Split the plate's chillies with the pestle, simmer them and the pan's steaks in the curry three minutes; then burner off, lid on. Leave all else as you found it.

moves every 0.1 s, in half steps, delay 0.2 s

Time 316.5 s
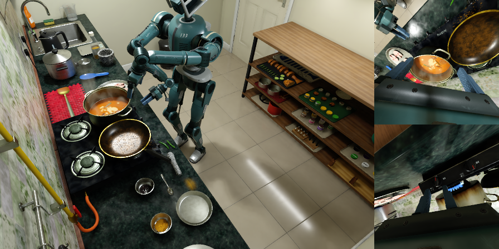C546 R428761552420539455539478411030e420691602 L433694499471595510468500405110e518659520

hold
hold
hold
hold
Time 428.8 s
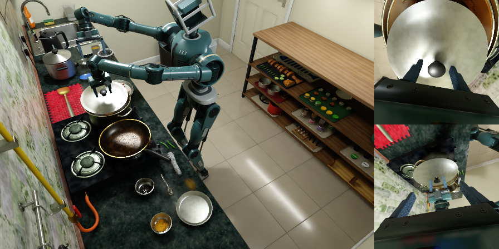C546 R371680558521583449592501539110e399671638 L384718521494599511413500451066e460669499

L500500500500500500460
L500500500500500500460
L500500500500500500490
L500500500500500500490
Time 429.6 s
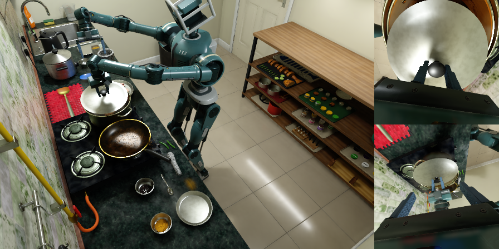C546 R371680558521583449592501539110e399671638 L384718521494599511413500451039e460669499

hold
L502490499492500494500
L503482495484500490500
L508478491485500492500
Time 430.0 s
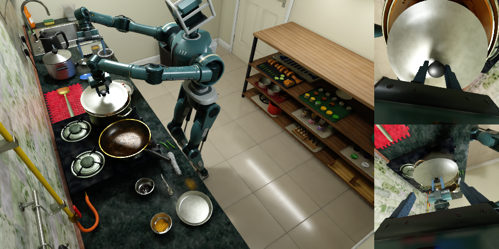C546 R371680558521583449592501539110e399671638 L384718521494599510413500451039e460669501

L512484484489500494500
L517490477
L517496477
L511498485
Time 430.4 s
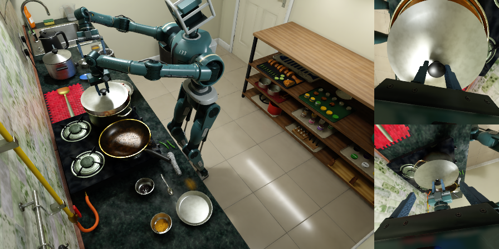C546 R371680558521583449592501539110e399671638 L386715518500600500413500451039e460667504

hold
hold
hold
hold
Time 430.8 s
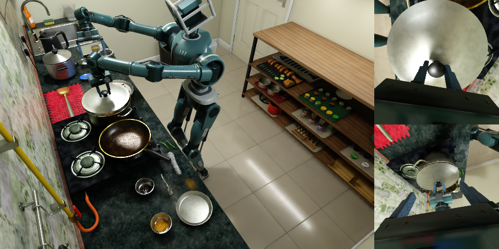C546 R371680558521583449592501539110e399671638 L388715516500600500413500451039e461666501

hold
hold
hold
hold
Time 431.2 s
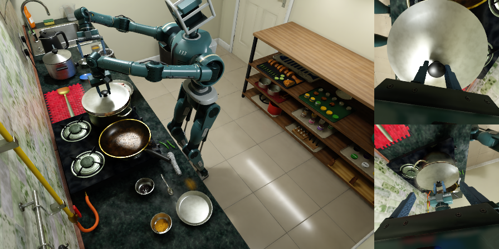C546 R371680558521583449592501539110e399671638 L388715516500600500413500451039e461666501

L502500499
L505502496
L505504493499500498500
L503506495
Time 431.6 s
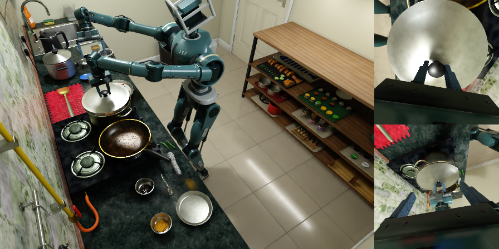C546 R371680558521583449592501539110e399671638 L388715515500600500413500451039e461666500

L503504497
L502504499
L502502499
L502504499
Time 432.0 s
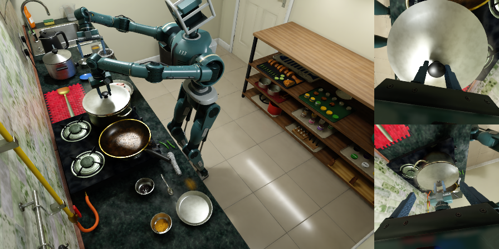C546 R371680558521583449592501539110e399671638 L388717515501600500413501451039e461667499

L502504499
L500504500
L500502500
hold
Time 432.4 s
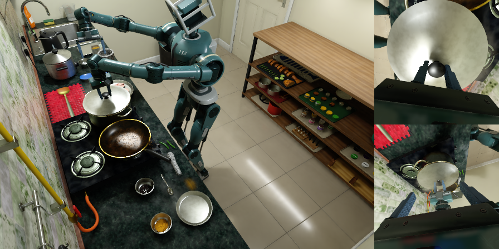C546 R371680558521583449592501539110e399671638 L388718514501600500413501451039e461667499

hold
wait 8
L500500500
hold
L500500500
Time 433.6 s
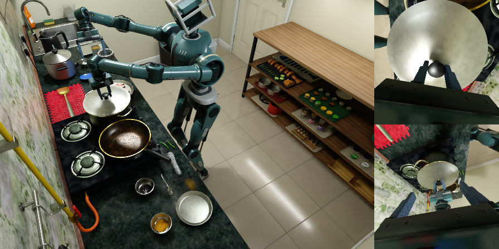C546 R371680558521583449592501539110e399671638 L388718514501600500413501451039e461668498

L500500500
hold
L501500502
L501502502
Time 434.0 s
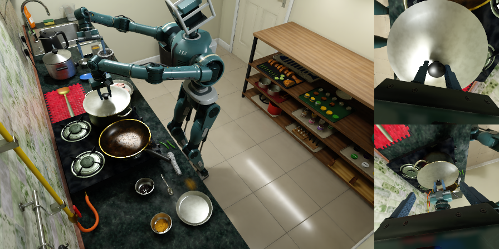C546 R371680558521583449592501539110e399671638 L388719514501600500413501451039e461668498

L495502494497498503460
L498502494500498500461
L499502498500500500500
hold
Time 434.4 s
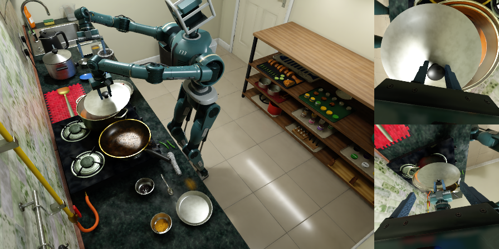C546 R371680558521583449592501539110e399671638 L388719514501600500413501451039e461668498

hold
hold
L500500500
hold
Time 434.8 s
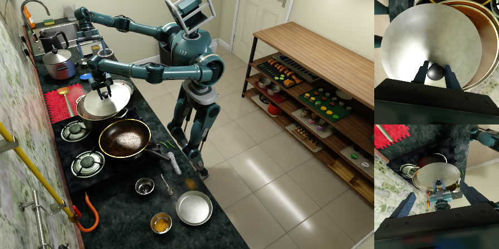C546 R371680558521583449592501539110e399671638 L388719514501600500413501451039e461668499

hold
hold
hold
hold
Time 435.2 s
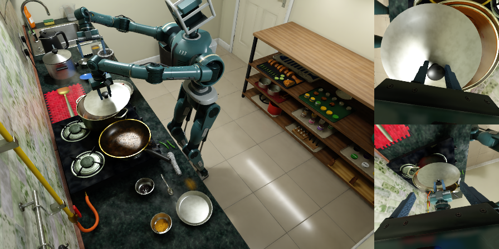C546 R371680558521583449592501539110e399671638 L388719514501600500413501451039e461668499

hold
hold
hold
hold
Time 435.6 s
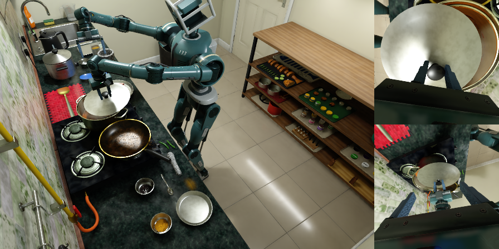C546 R371680558521583449592501539110e399671638 L388719514501600500413501451039e461668499

hold
hold
hold
hold
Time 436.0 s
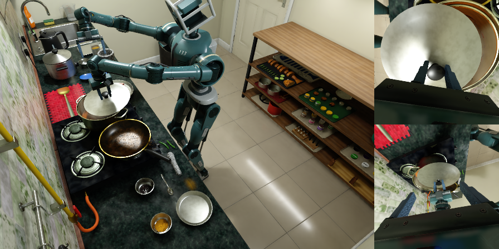C546 R371680558521583449592501539110e399671638 L388719514501600500413501451039e461668499

hold
hold
hold
hold
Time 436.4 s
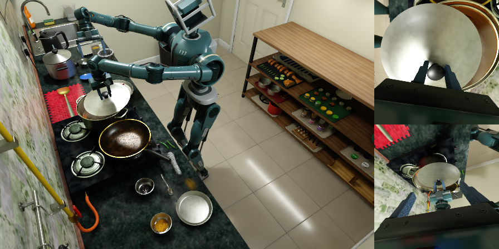C546 R371680558521583449592501539110e399671638 L388719514501600500413501451039e461668499

hold
hold
hold
hold
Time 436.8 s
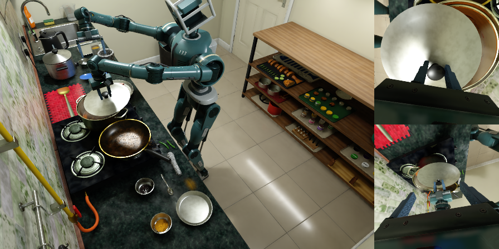C546 R371680558521583449592501539110e399671638 L388719514501600500413501451039e461668499

hold
hold
hold
hold
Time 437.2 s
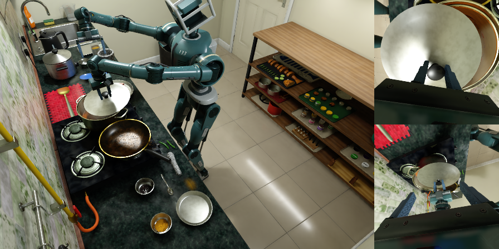C546 R371680558521583449592501539110e399671638 L388719514501600500413501451039e461668499

hold
hold
hold
hold
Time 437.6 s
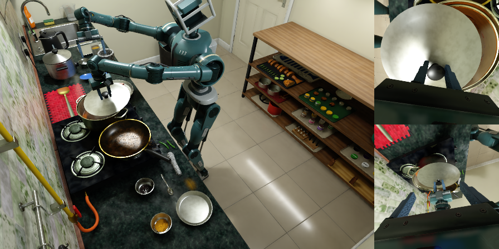C546 R371680558521583449592501539110e399671638 L388719514501600500413501451039e461668499

hold
hold
hold
hold
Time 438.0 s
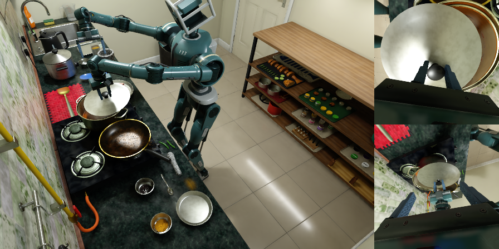C546 R371680558521583449592501539110e399671638 L388719514501600500413501451039e461668499

hold
hold
hold
hold
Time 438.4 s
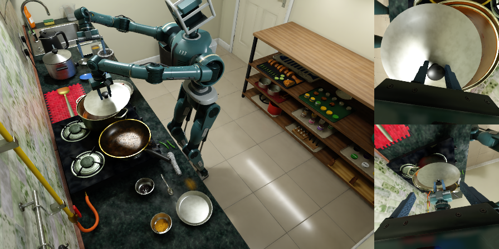C546 R371680558521583449592501539110e399671638 L388719514501600500413501451039e461668499

hold
hold
hold
hold
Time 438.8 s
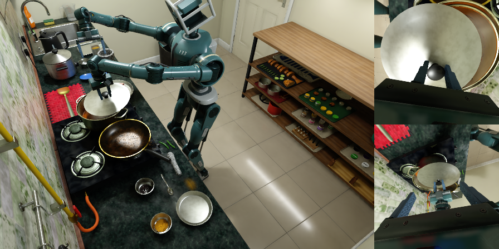C546 R371680558521583449592501539110e399671638 L388719514501600500413501451039e461668499

hold
hold
hold
hold
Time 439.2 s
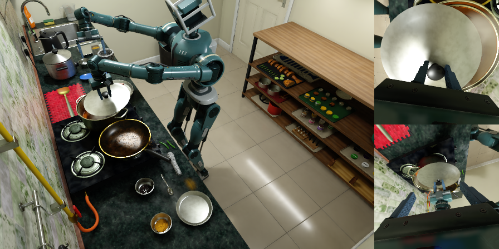C546 R371680558521583449592501539110e399671638 L388719514501600500413501451039e461668499

hold
hold
hold
hold
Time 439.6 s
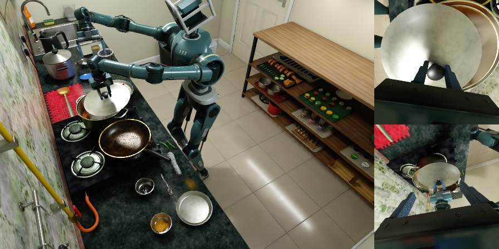C546 R371680558521583449592501539110e399671638 L388719514501600500413501451039e461668499

hold
hold
hold
hold
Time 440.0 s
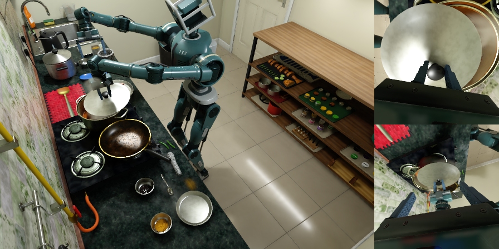C546 R371680558521583449592501539110e399671638 L388719514501600500413501451039e461668499

hold
hold
hold
hold
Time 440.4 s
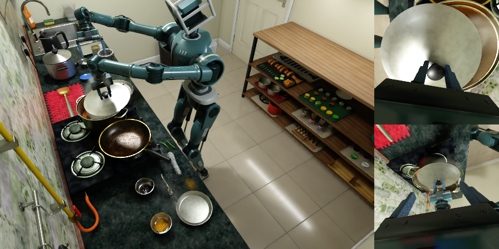C546 R371680558521583449592501539110e399671638 L388719514501600500413501451039e461668499

hold
hold
hold
hold
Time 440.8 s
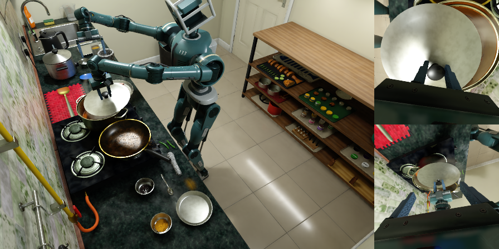C546 R371680558521583449592501539110e399671638 L388719514501600500413501451039e461668499

L500488500
L500474500497500500500
L500458500494500505500
L500450497491500508500
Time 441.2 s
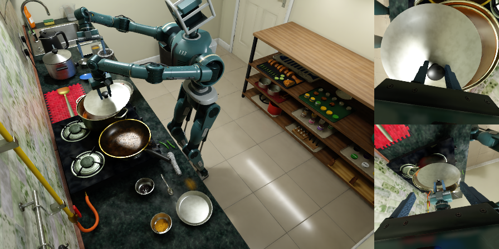C546 R371680558521583449592501539110e399671638 L388717514501600499413501451039e461667499

L507450483489500509500
L515454466491500508500
L528472447494500505500
L537486433
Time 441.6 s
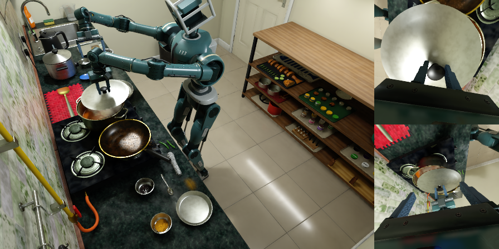C546 R371680558521583449592501539110e399671638 L390707511495600492413492452039e465660496

L543494428
L545496427
L543496428
L542494426
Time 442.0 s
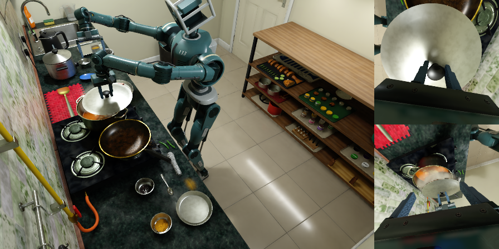C546 R371680558521583449592501539110e399671638 L398705496494599491413491452039e474658483

L542494426
L543496428
L543496428
L542494429
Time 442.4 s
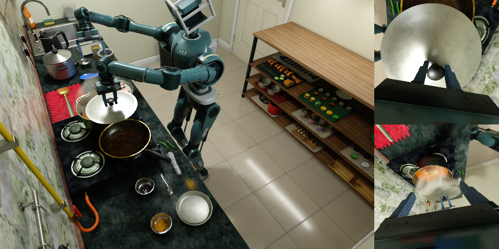C546 R371680558521583449592501539110e399671638 L407705480494599491413491452039e484658472

L543494428
L542496429
L539496435
L532496446
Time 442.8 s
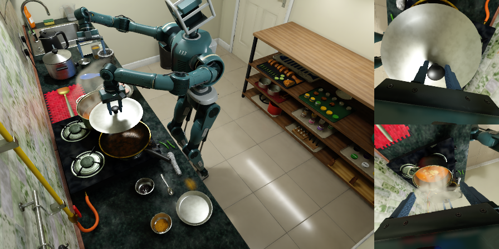C546 R371680558521583449592501539110e399671638 L416704464495599491413491452039e493660465

L518496469
L506496489
hold
hold
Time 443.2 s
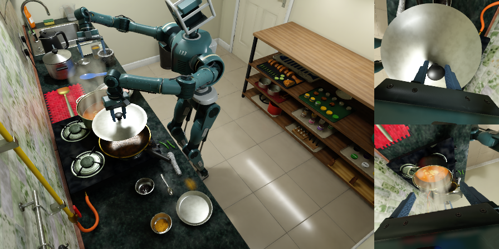C546 R371680558521583449592501539110e399671638 L420704457495599491413491452039e498660462

hold
hold
hold
hold
